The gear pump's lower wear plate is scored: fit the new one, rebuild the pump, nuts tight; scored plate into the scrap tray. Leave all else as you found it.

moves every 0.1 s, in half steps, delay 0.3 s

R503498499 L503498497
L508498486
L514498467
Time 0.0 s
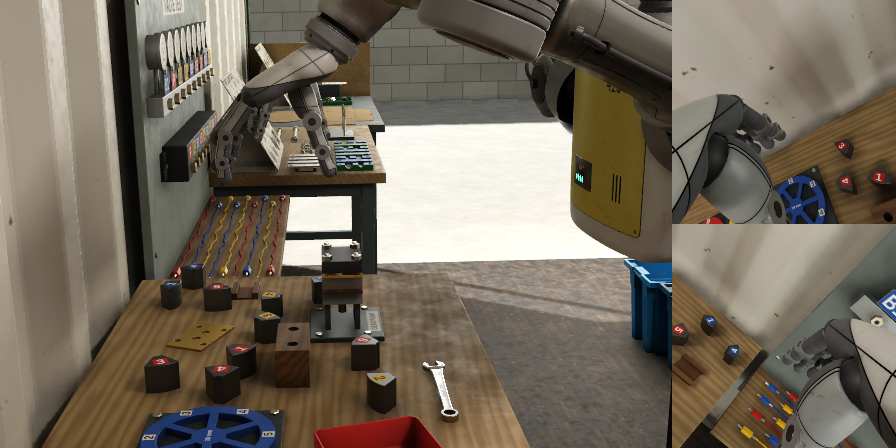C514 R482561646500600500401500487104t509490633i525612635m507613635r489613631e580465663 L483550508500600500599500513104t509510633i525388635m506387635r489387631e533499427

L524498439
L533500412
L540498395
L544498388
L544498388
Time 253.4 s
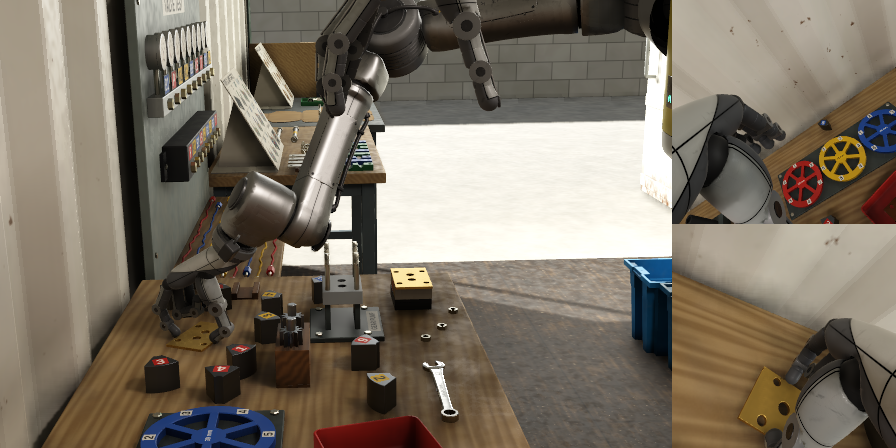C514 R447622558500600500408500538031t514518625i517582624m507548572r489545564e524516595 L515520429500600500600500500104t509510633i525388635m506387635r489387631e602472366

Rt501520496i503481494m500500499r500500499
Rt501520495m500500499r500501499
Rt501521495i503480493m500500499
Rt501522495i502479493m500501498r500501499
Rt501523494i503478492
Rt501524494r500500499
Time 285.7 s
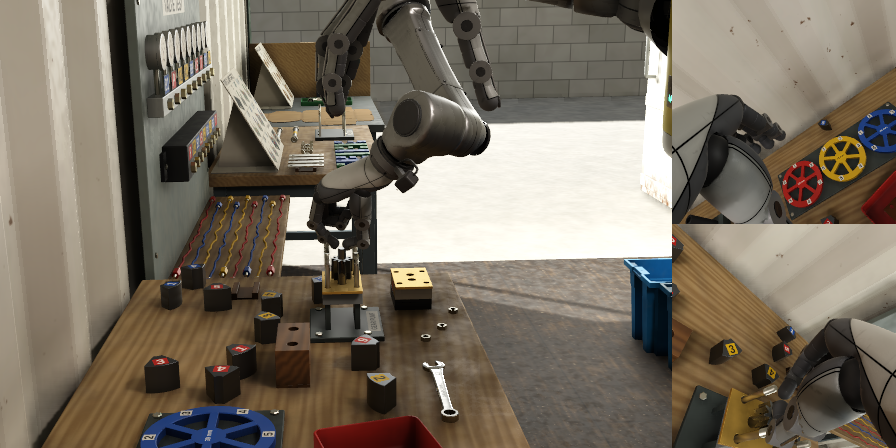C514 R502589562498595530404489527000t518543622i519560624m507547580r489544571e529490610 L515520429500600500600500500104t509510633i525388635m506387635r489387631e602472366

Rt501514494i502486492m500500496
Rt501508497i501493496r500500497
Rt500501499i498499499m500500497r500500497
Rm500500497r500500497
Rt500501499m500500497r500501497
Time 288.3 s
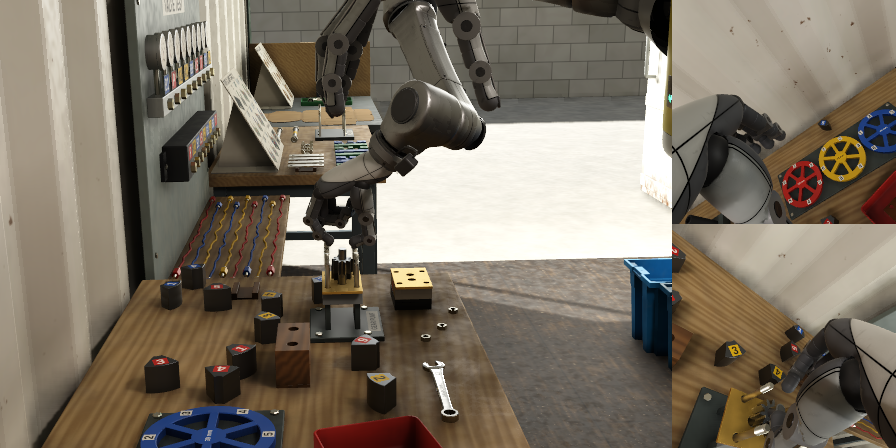C514 R502590565499599514403495525010t517532622i518570624m507547580r489543571e537489625 L515520429500600500600500500104t509510633i525388635m506387635r489387631e602472366

R502518505
R502516501
hold
hold
hold
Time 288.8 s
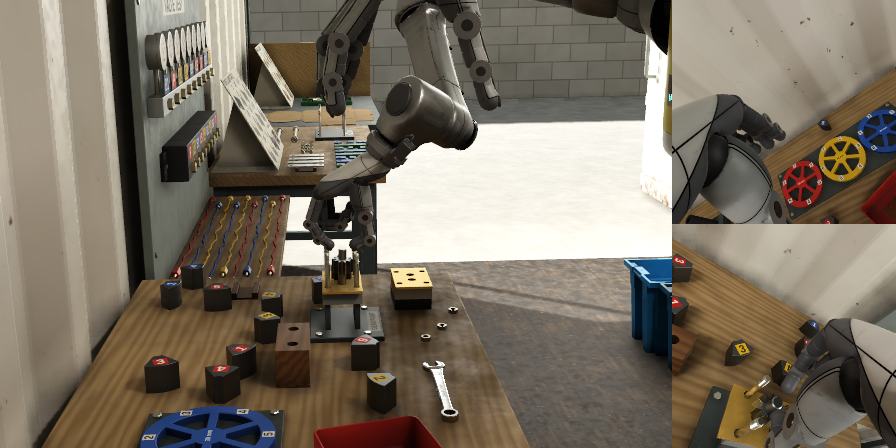C514 R503592567501600500403501524010t517532622i518570624m507547580r489543571e542491633 L515520429500600500600500500104t509510633i525388635m506387635r489387631e602472366

Rt500502500i500499500
R503500503t501505500i501496500
Rt501505500
Rt501505500i501495500
R502498501t501505500i500496500
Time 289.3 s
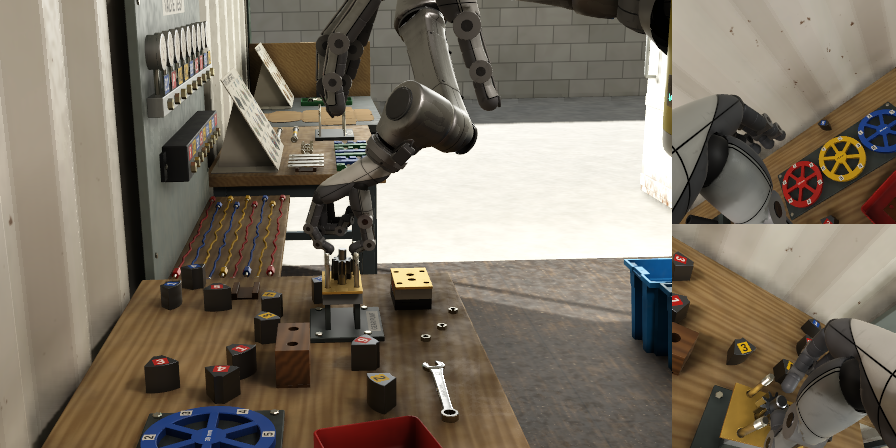C514 R503593567500600500403500524008t517534622i518569624m507547580r489543571e542492633 L515520429500600500600500500104t509510633i525388635m506387635r489387631e602472366

Rt501505500i500496500
Rt500501500i500495500
Rt501503499i501496498m500500499
Rt502508497i502492495m500500497r500501497
Rt501513495i502488493m500500496r500500497
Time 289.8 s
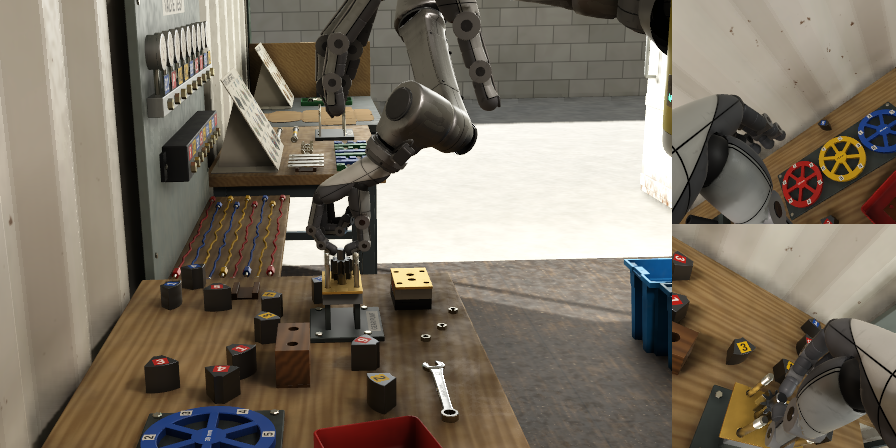C514 R503593567500600500403500524000t518540623i519564625m507547580r489543571e542492633 L515520429500600500600500500104t509510633i525388635m506387635r489387631e602472366

Rt501513495r500500497
Rt501513495i502488494m500500497r500500497
Rt501513495i502487494m500500497r500500497
Rt501513495m500500497r500500497
Rt501513495m500500497r500501497
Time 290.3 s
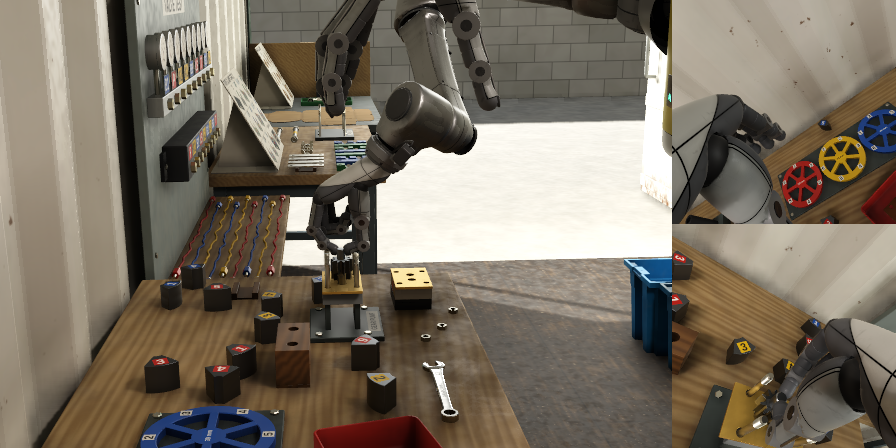C514 R503593567501600500403500524000t518541622i519563623m507547576r489544567e542492633 L515520429500600500600500500104t509510633i525388635m506387635r489387631e602472366

Rt501513494m500500497r500501497
Rt501513494m500500497r500501497
R502498501500496500500t501513494m500500497r500501498
R503498503499484502500t501513495m500501497
R504498506499472502500t501513495r500501499
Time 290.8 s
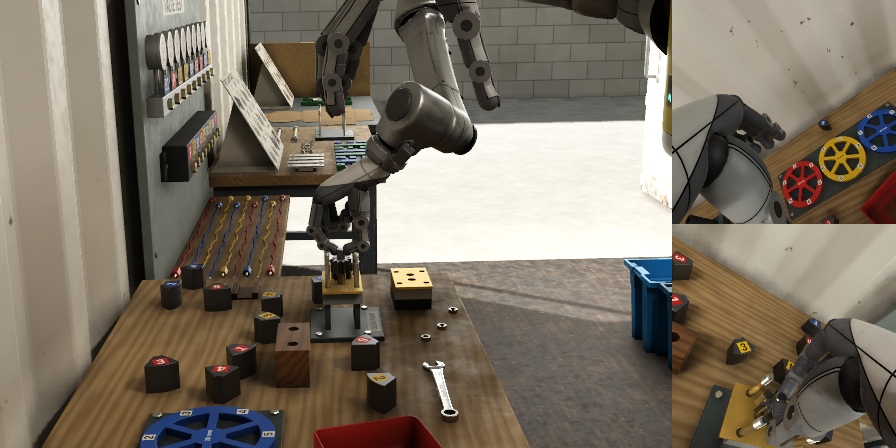C514 R503593567501600500403500524000t518542622i519563624m507547571r489545562e542492633 L515520429500600500600500500104t509510633i525388635m506387635r489387631e602472366

R504498506500468500500t501513495i503486493m500501499r500501499e518490519
R504498506500472500500t501513495
R502502505499484502500t501513495
R501506503t501513494
R501506503t501513494
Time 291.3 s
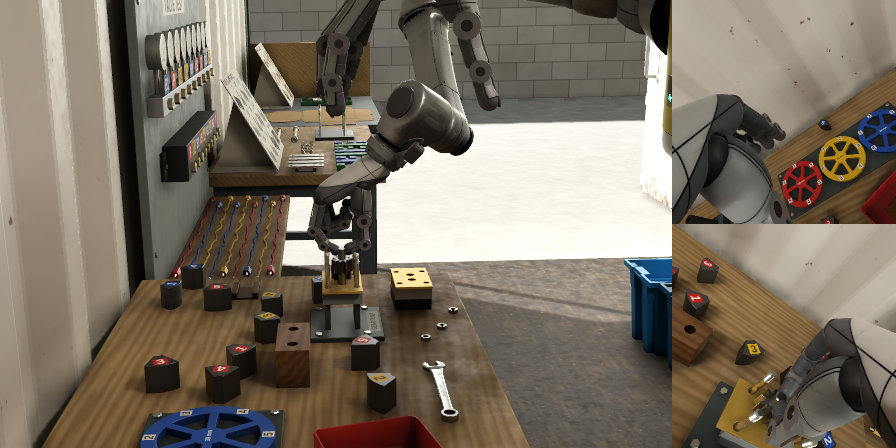C514 R503593568500600500400500502000t518542622i519563624m507548568r489546560e546491637 L515520429500600500600500500104t509510633i525388635m506387635r489387631e602472366

R502506501t501513494
R502508501t501513495
R502510501t501513495
R504510502t501513495
R504508502t501513495
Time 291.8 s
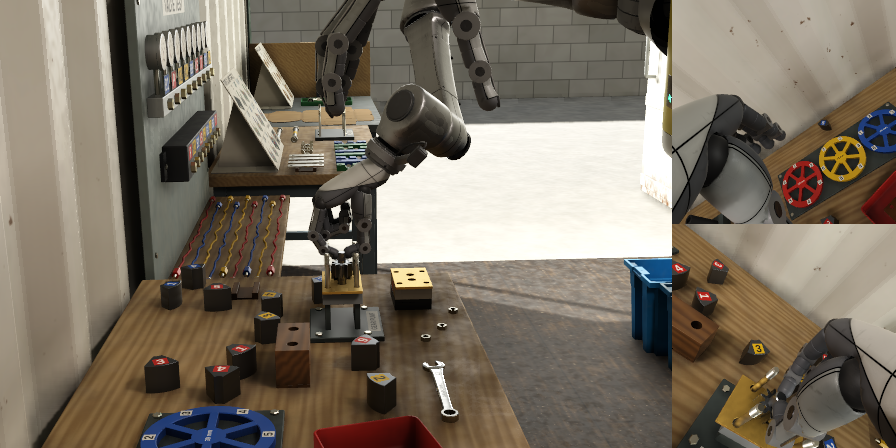C514 R503596568499600500400499500000t518542622i520563624m507548568r489546560e546493638 L515520429500600500600500500104t509510633i525388635m506387635r489387631e602472366

R502508501t501513494
R502508501t501513494
Rt501513494
Rt501513495
Rt501513495
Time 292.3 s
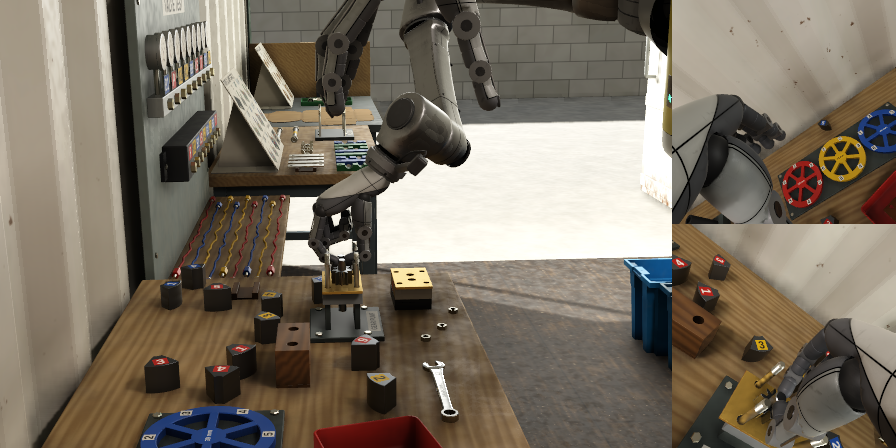C514 R503598568499600500400499500000t518542622i520563624m507548568r489546560e546495638 L515520429500600500600500500104t509510633i525388635m506387635r489387631e602472366

Rt501513495
Rt501510496i501490495
Rt500503499i500496499
Rt500499500i501500500
Ri500501500
hold
Rt500499500i500501500
R502500501t499497500i500502500
Rt499492500i500506500m500499504r500499503
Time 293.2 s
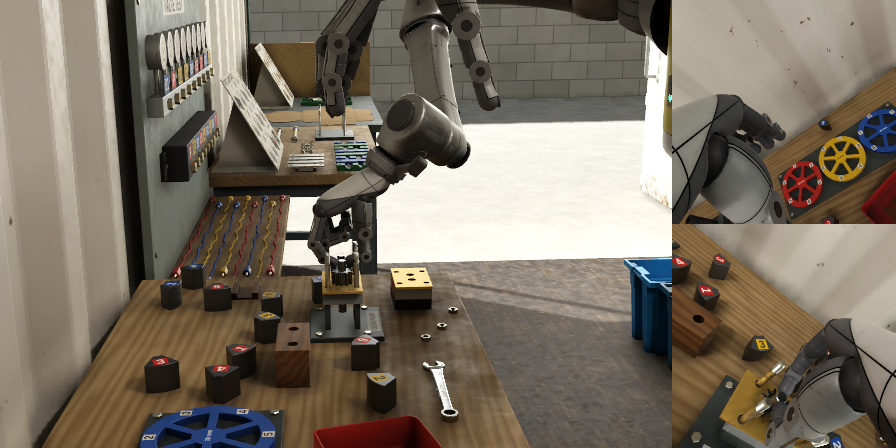C514 R503598568499600500400499500001t518540622i520565624m507548568r489546560e546495638 L515520429500600500600500500104t509510633i525388635m506387635r489387631e602472366

Ri499506499m500499506r500498506
Rt499496500i498503500m500500506r500497507
R502494501i499499500m500500507r500498507
R502474501m500500506e508490508
R502450501i500499500r500500503e515476515
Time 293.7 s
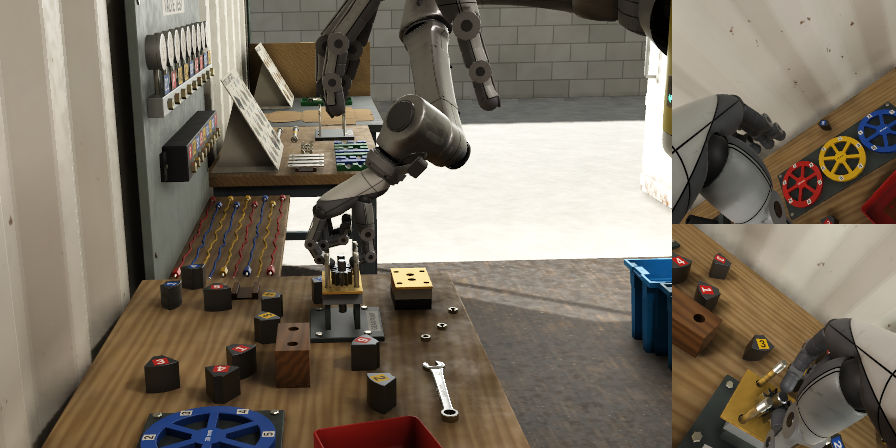C514 R503599568499600500400499500010t517532622i519571623m507548573r489544566e546495638 L515520429500600500600500500104t509510633i525388635m506387635r489387631e602472366

R504440502m499500502e516464513
R504444502e514466508
R504466502m500500501e507478503
hold
hold
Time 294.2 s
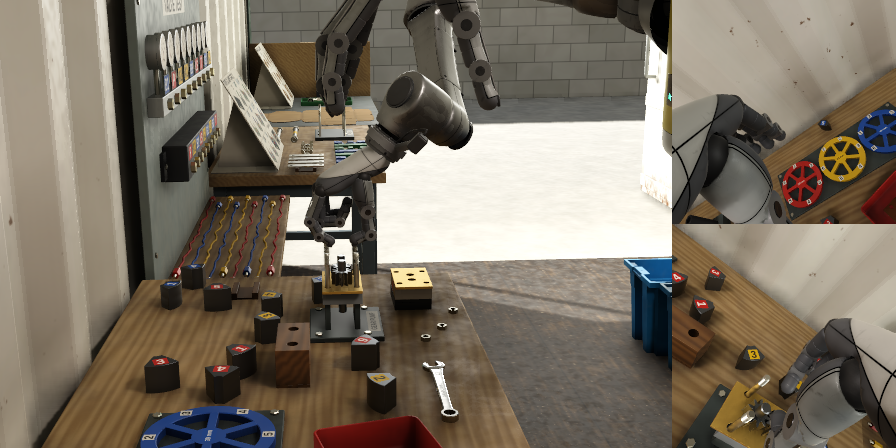C514 R503588568499600500400499500010t517532622i518569624m506547579r489543571e549489640 L515520429500600500600500500104t509510633i525388635m506387635r489387631e602472366

hold
hold
Rt499497503i500505504m499500504r500500502
R502498501t497485510i500518511m499501521r500498514
Rt494470513i502532512m498523545r498511541
Rt494465508i504534506m500557548r498549557
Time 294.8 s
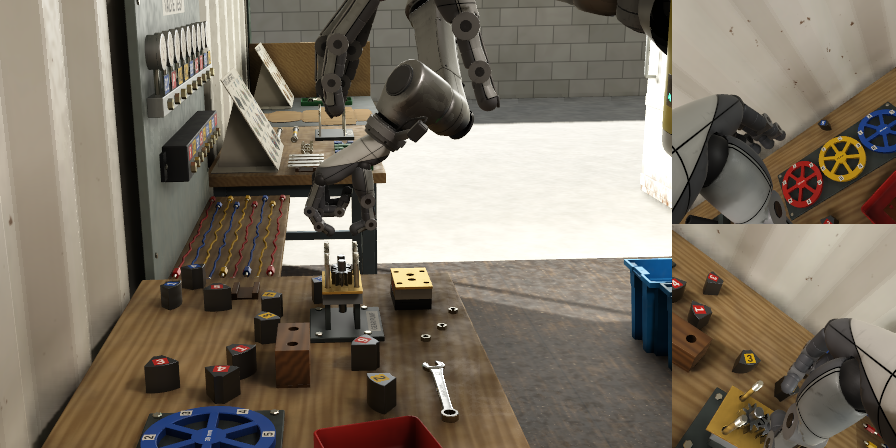C514 R503586568499600500400499500010t517532622i518570624m507547580r489543571e549488641 L515520429500600500600500500104t509510633i525388635m506387635r489387631e602472366

Rt496473500i506520500m501555530r499567543
Ri505510498m502536509r500551517
Rt499494498m501518500r502522500
Rm500510500r501511498
hold
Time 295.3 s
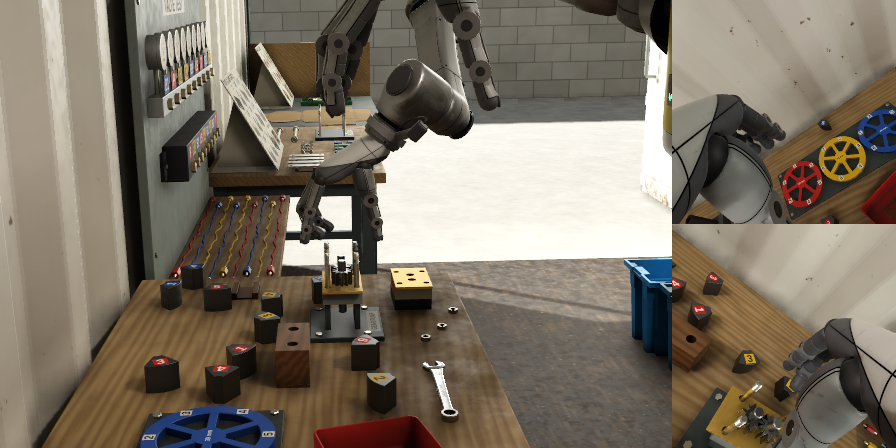C514 R503586568499600500400499500094t509494634i523609636m506600635r487596633e549488641 L515520429500600500600500500104t509510633i525388635m506387635r489387631e602472366

hold
R517498516t501505501i500496501m500498500r500498500
R533498534t501508501i500493501m500494500r500493500
R554498556t502511501i500490500m500491500r500490500
R570500571501498498500t502511500i500490500m500490500r500490500
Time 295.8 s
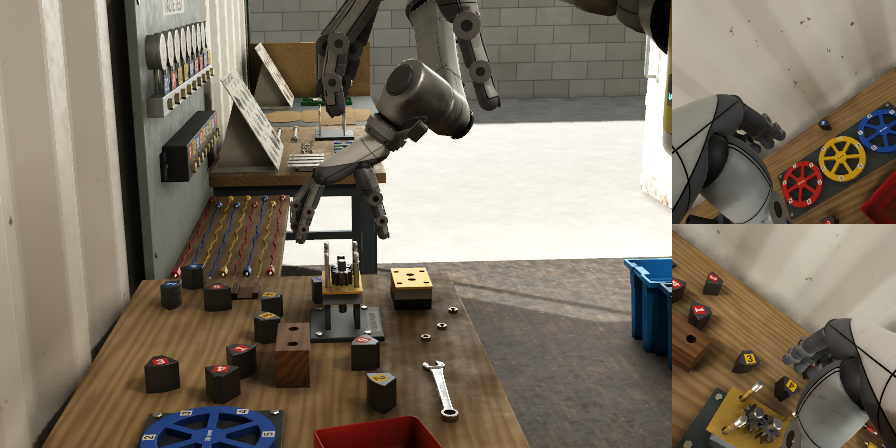C514 R503586568499600500400499500104t509490633i525612635m506613635r489613631e549488641 L515520429500600500600500500104t509510633i525388635m506387635r489387631e602472366

R578500581t501504500i500491500m500489500r500490500e591490563
R581502585t501504500i500496500m500495500r500495500
R579514580498500499500i500497500m500495500r500496500
R570534571t500506500i500499500m500500501e595520547
R546564546t500501500m500499500
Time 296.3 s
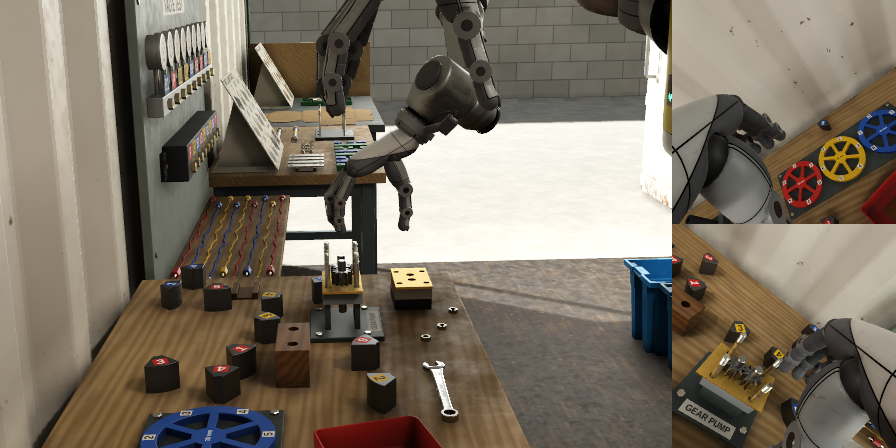C514 R519586585499600500400499499078t511504634i525597636m506598635r489598631e572487657 L515520429500600500600500500104t509510633i525388635m506387635r489387631e602472366

R520586519501498498500t500503500i500499500m500499500
R503580503t500499500
R499556497
R503526499m500499500
hold
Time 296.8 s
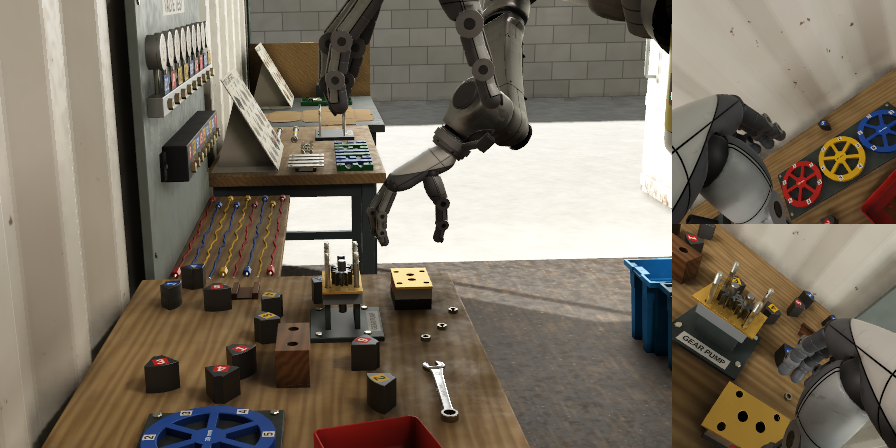C514 R531598597500600500400500499072t512508634i524595636m506596635r489596631e582495663 L516520429500600500600500500104t509510633i525388635m506387635r489387631e602471366

hold
hold
hold
hold
R498500499
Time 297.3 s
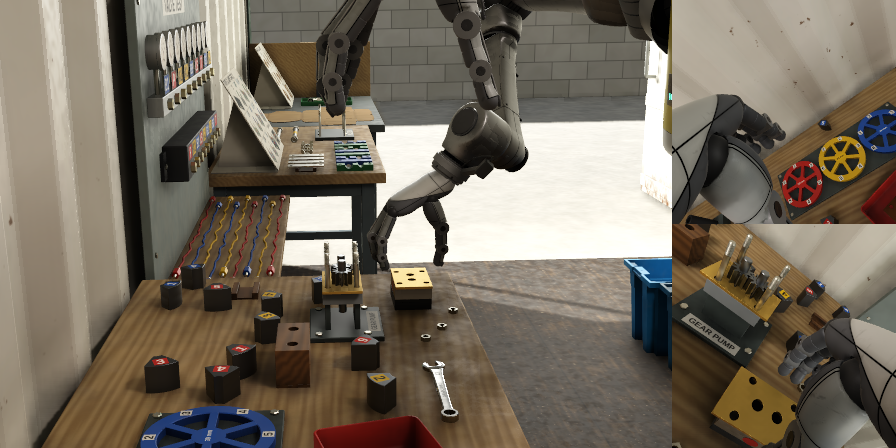C514 R531606597500600500400500498072t511507634i524595636m506595635r489596631e580500662 L515520429500600500600500500104t509510633i525388635m506387635r489387631e602471366

hold
hold
hold
hold
R502510496e483504493
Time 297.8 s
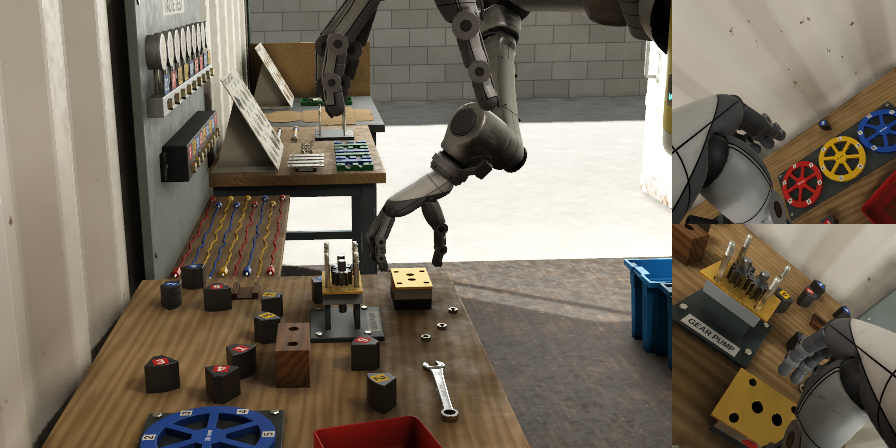C514 R531606597500600500400500498072t511507634i524595636m506595635r489596631e579500662 L515520429500600500600500500104t509510633i525388635m506387635r489387631e602471366

R501522492
R501528492
R503528497
R502526501
R504522502
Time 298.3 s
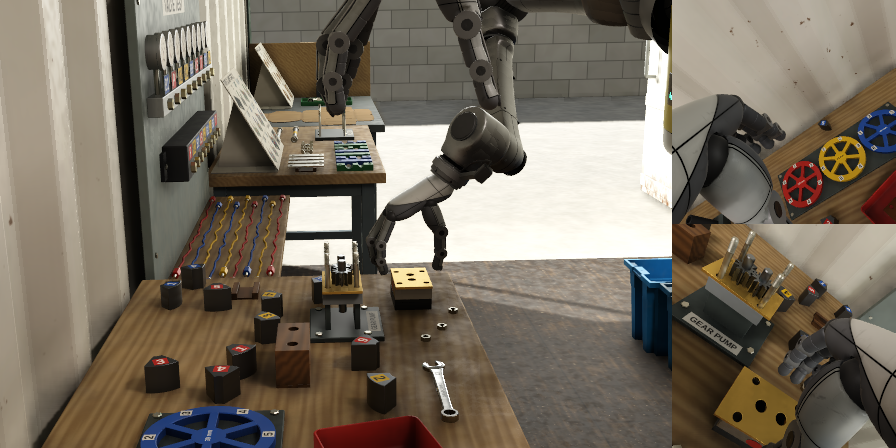C514 R531609596500600500400500498072t511507634i524595636m506595635r489596631e576503660 L515520429500600500600500500104t509510633i525388635m506387635r489387631e602471366

R502512501
R503504499
hold
hold
hold
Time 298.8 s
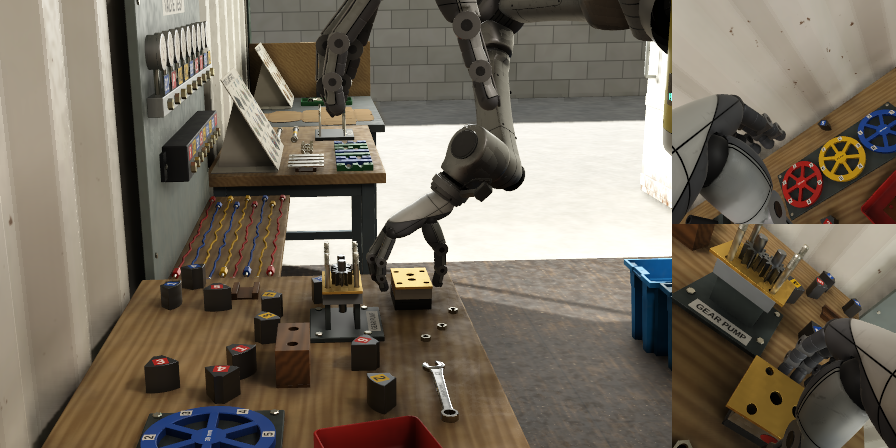C514 R531615596500600500400500498072t511507634i524595636m506595635r489596631e575506660 L515520429500600500600500500104t509510633i525388635m506387635r489387631e602471366

hold
R504498502
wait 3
Rt501503500i500497500m500497500r500496500
Rt501505500i500496500m500495500r500495500
Ri500496500m500495500r500495500
Rt501504500i500496500m500495500r500495500
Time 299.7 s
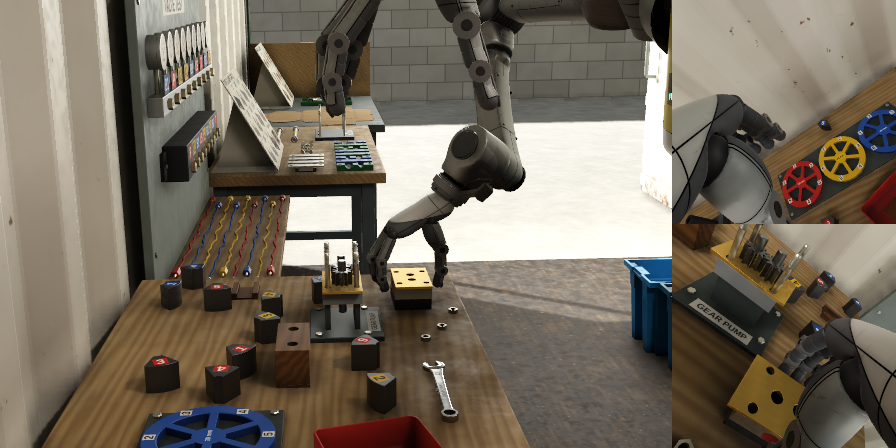C514 R531615596500600500400500498072t511507634i524595636m506595635r489596631e575506660 L515520429500600500600500500104t509510633i525388635m506387635r489387631e602471366

Rt501504500i500496500m500495500r500495500
Rt501504500i500496500m500495500r500495500
Rt501504500i500495500m500495500r500495500
Rt500499500i500495500m500500499r499500500
Rt500501500i501500500m500499500r499500500
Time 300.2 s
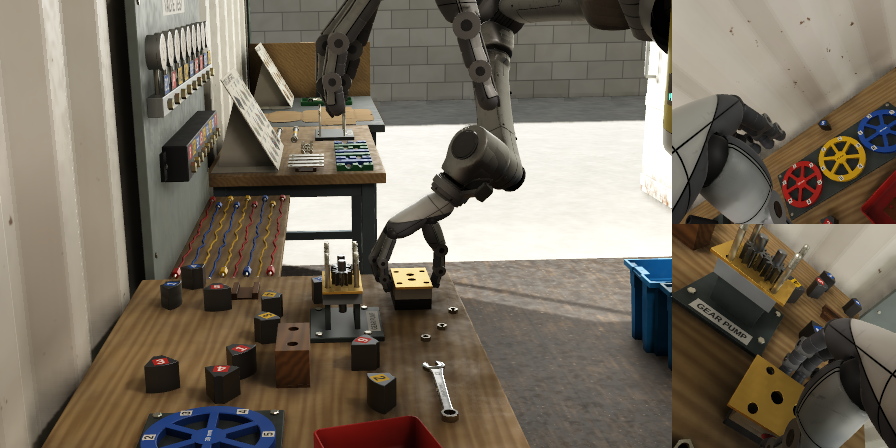C514 R531615596500600500400500498059t512513634i524589636m506588636r489588631e575506660 L515520429500600500600500500104t509510633i525388635m506387635r489387631e602471366

Rt501514499i500495499m500496499r500498500
Rt502527496i499488498m500492499r501496500
Rt503535492i499482497m500490498r501495499
R503492499t503533492r500495499
R503478499t503534492i499481497m500488498
R500454500t503534492m500488497
R502428501t503534492e522448509
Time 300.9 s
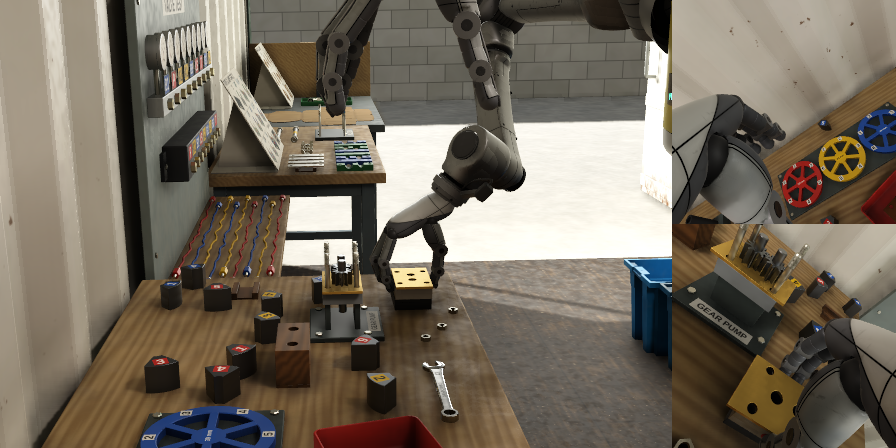C514 R531614596501600500400501498053t513516634i525585635m507586635r489586631e575506660 L515520429500600500600500500104t509510633i525388635m506387635r489387631e602471366

R500404496t503534491e528434510
R495392491t503534491e532430507
R477398477t503534492e507440494
R452422454500502500500t503534492
R431450433t503534492
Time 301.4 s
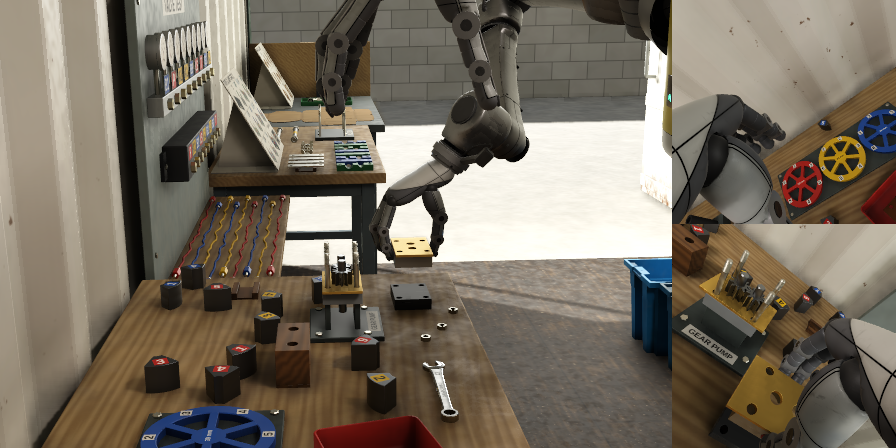C514 R530595595500600500400500498053t513516634i525585635m507585635r489586631e582493662 L515520429500600500600500500104t509510633i525388635m506387635r489387631e602472366

R420476422t503534492
R418490421t503534492e396502438
R423494426t503534492e405502433
R437498438t503534492e423502441
R460504457t503534492e448508458
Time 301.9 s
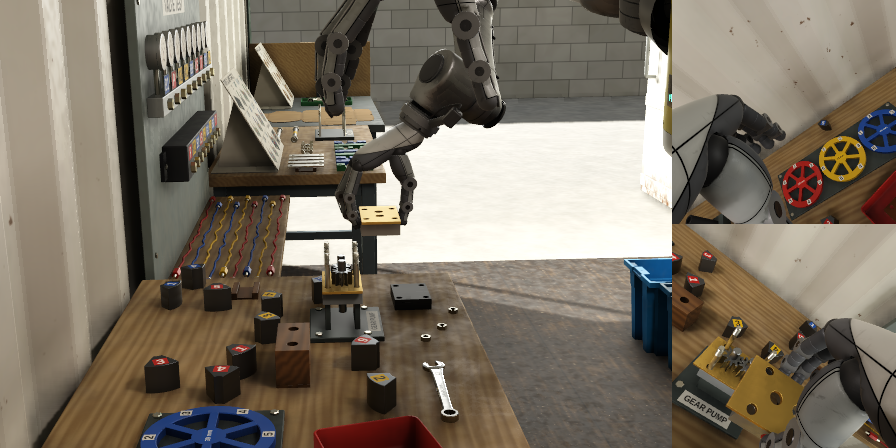C514 R513585579501600500400501499053t513516634i525585635m507585635r489585631e563489652 L515520429500600500600500500104t509510633i525388635m506387635r489387631e601472366

R479506478t503534492e473512477
R494504493t503534492e489510491
Rt503534492e495500496
Rt504534492
Rt504534492
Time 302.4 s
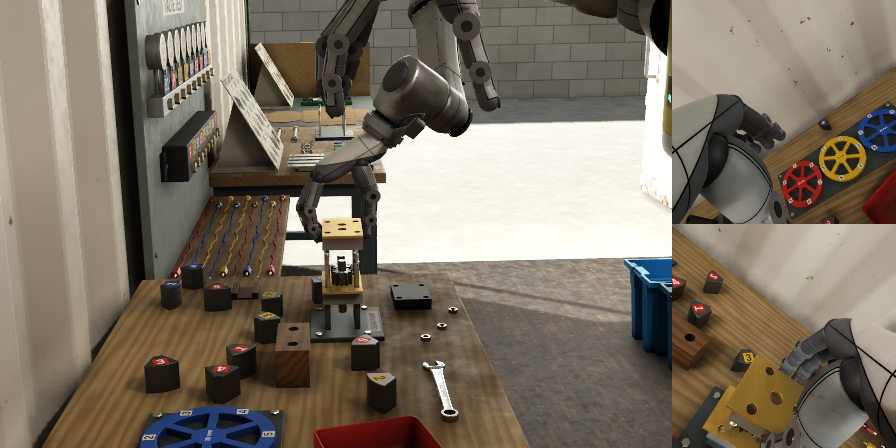C514 R502586569501600500400501499053t513516634i525585635m507585635r489585631e551490643 L515520429500600500600500500104t509510633i525388635m506387635r489387631e602472366

R502500501t504534492
R501502503501498498500t504534492
R500504504t504534492
R501504503t504534492
R504504502t504534492
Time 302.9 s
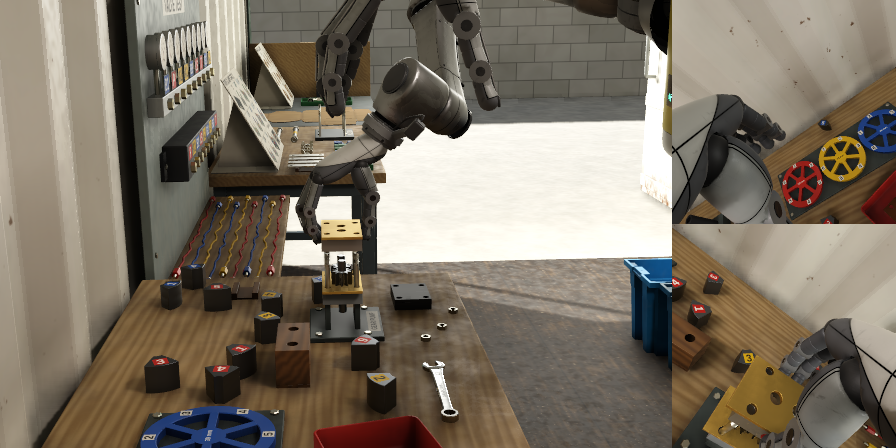C514 R502587569501600500400501499053t513516634i525585635m507585635r489585631e551490642 L515520429500600500600500500104t509510633i525388635m506387635r489387631e602472366

R504502502t504534492
R502502501t504534492
R502504501t504534492
R502506501t504534492
R502508501t504534492
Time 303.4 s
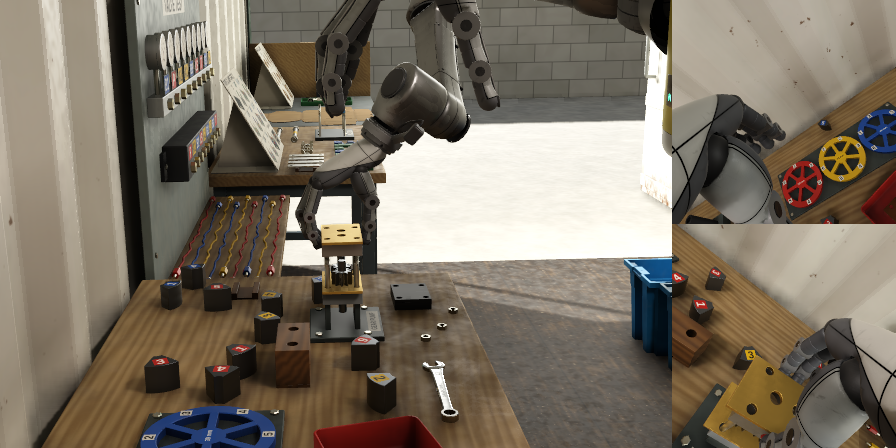C514 R502588569501600500400501498053t513516634i525585635m507585635r489585631e551491642 L515520429500600500600500500104t509510633i525388635m506387635r489387631e602472366

R502508501t504534492
R504506502t504534492
R504506502t504534491
R502506501t504534491
R502508501t504534492
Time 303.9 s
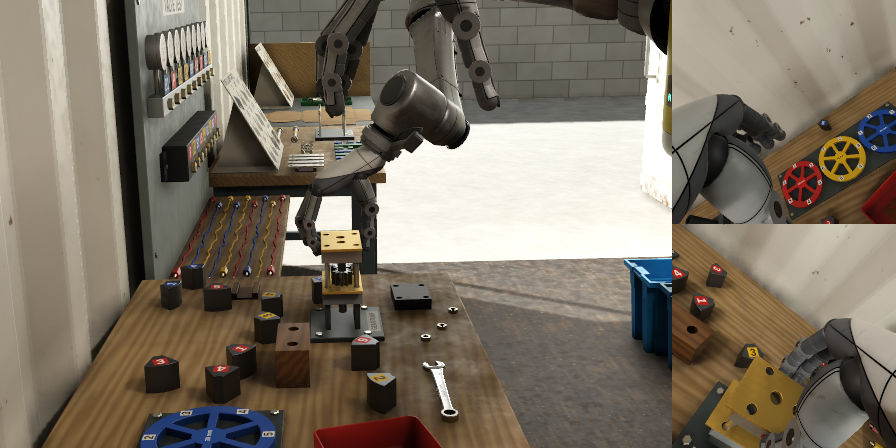C514 R502591569501600500400501498053t513516634i525585635m507585635r489585631e550493642 L515520429500600500600500500104t509510633i525388635m506387635r489387631e602472366

R502508501t504534492
R502508501t504534492
R503506499t504534492
R503506499t504534492
R502506501t504534492i498481497
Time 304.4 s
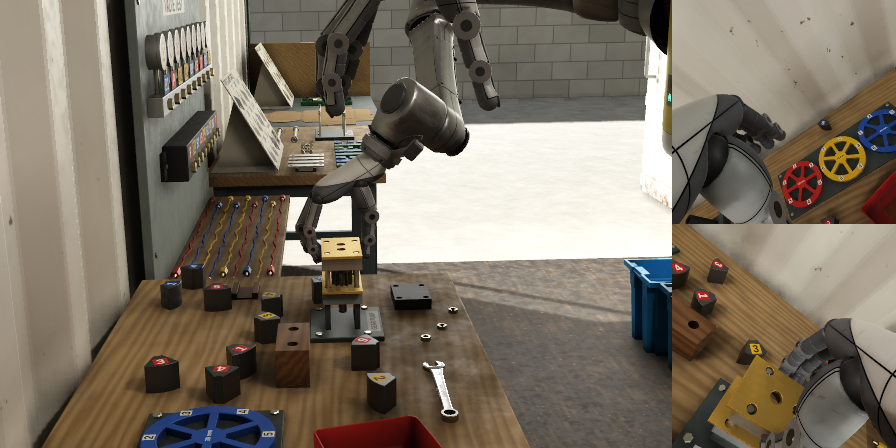C514 R502594569501600500400501498053t513516634i525585635m507585635r489586631e550496642 L515520429500600500600500500104t509510633i525388635m506387635r489387631e602472366

R504508502t504534491e493500495
R504508502t504534491e493500495
R502508501t504534491
R502508501t504534491
R502506501t504534492i498481496
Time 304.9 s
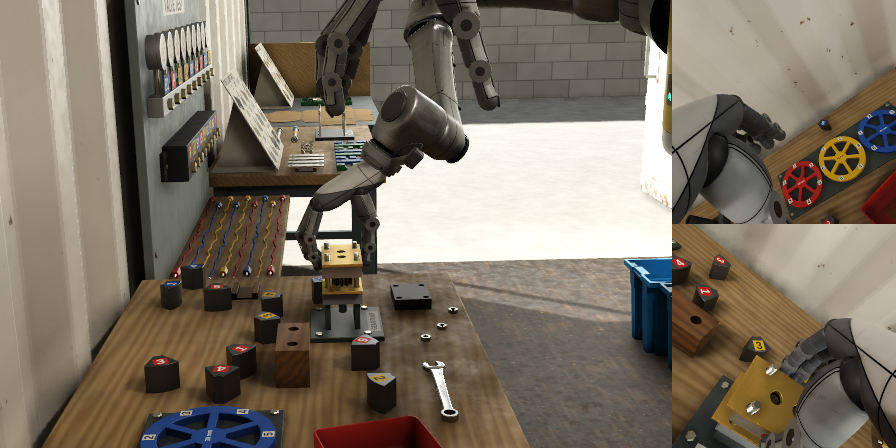C514 R502597569501600500400501498053t513516634i525585636m507585635r488585631e549497641 L515520429500600500600500500104t509510633i525388635m506387635r489387631e602471366

R504506502t504534492
R504508502t504534492
R502508501t504534492
R502504501t504534492
R502500501t504534492
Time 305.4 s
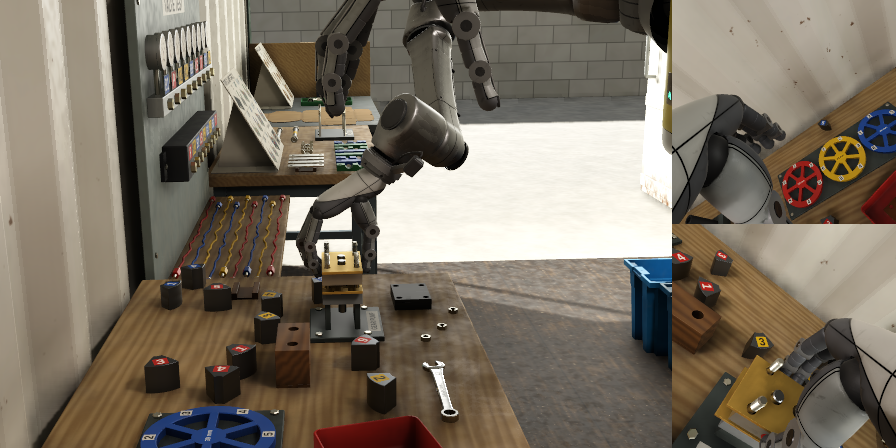C514 R502600569501600500400501498053t513516634i524585635m507585635r488585631e548500641 L515520429500600500600500500104t509510633i525388635m506387635r489387631e602471366

Rt504534492
Rt504534492
Rt504535492
Rt504535492
R502500501t503526495i499486498m500491498r500496500
Rt501509499i500495499m500497499r500499500
Rt500500499i500501500m500501500r500501500
Rt500499500
Ri500501500m500501500r500501500
Ri500501500m500501500r500502500
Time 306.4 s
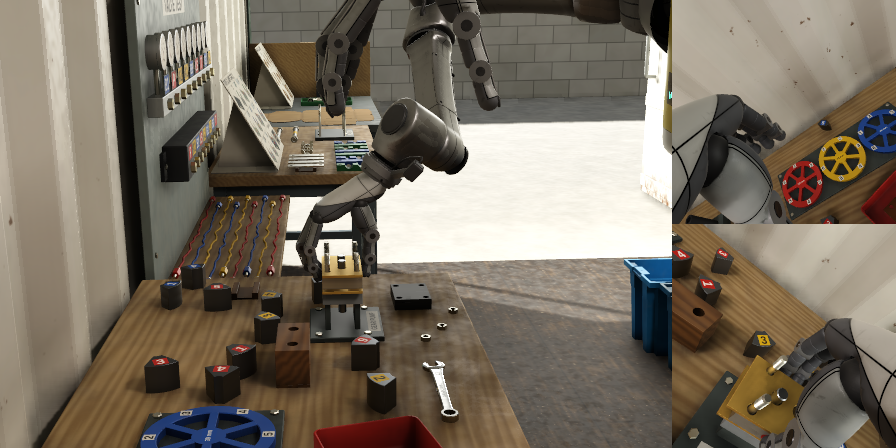C514 R502601569501600500400501498055t513514634i525585635m507585635r488585631e548501641 L515520429500600500600500500104t509510633i525388635m506387635r489387631e602471366

Rt500499500i500503500m500503500r500504500
Rt499494500i500506500m500506500r500507500
Rt499491499i500509500m500509500r500509500
Rt499494500
Rt500498500i500503500m500503500r500502500
Rt500501500
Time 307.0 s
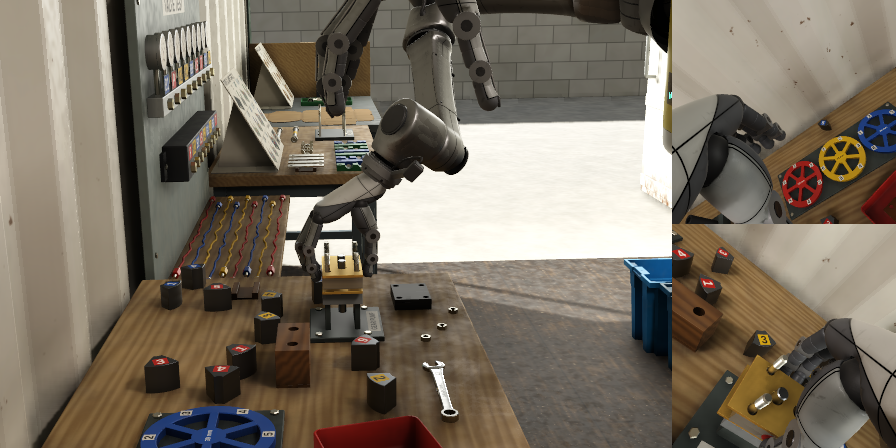C514 R502601569501600500400501498065t512509634i525591635m507591635r488592631e548501641 L515520429500600500600500500104t509510633i525388635m506387635r489387631e602471366

Ri500499500
Rt500501500
R502494501
R504478502
R504460502
R502446501
R505438504e511450505
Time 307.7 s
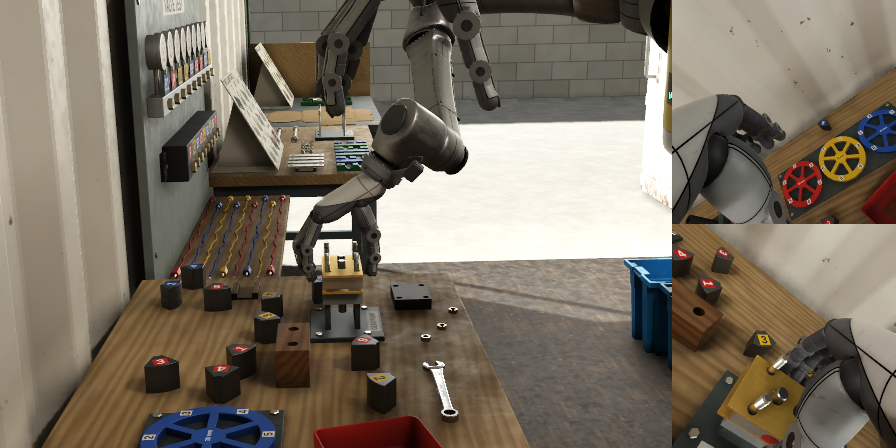C514 R502600569501600500400501498073t511506634i525595635m507596635r488596631e549499641 L515520429500600500600500500104t509510633i525388635m506387635r489387631e602471366

R522444520
R542458540
R562476559
R577492574
R582508579
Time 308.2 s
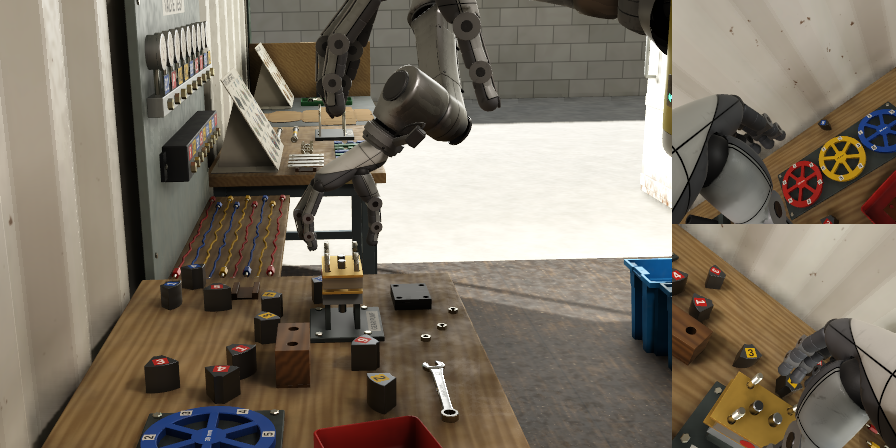C514 R505587572501600500400501498073t511506634i525595635m507596635r488596631e556489646 L515520429500600500600500500104t509510633i525388635m506387635r489387631e602472366

R581524576499500502500e589502551
R568552564e565518537
R552576551
R535592535
R520592519
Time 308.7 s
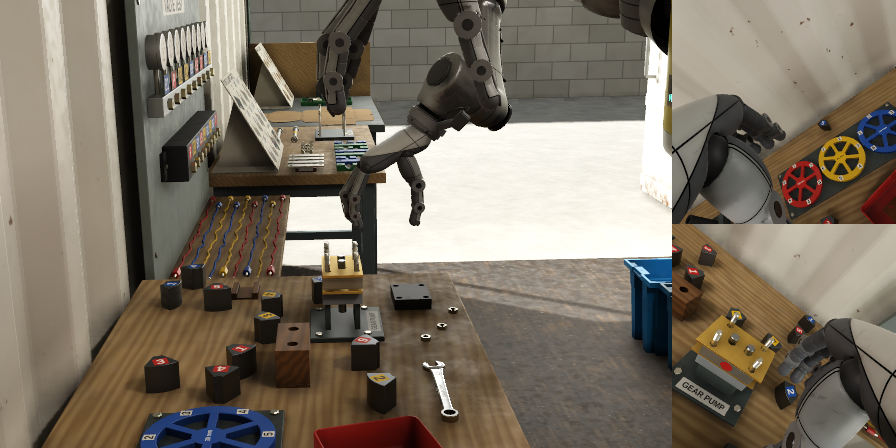C514 R524588590499600500400499498073t511506634i525595635m507596635r488596631e578490661 L515520429500600500600500500104t509510633i525388635m506387635r489387631e602472366

R511576509e476546494
R506552502
R504526500
hold
hold
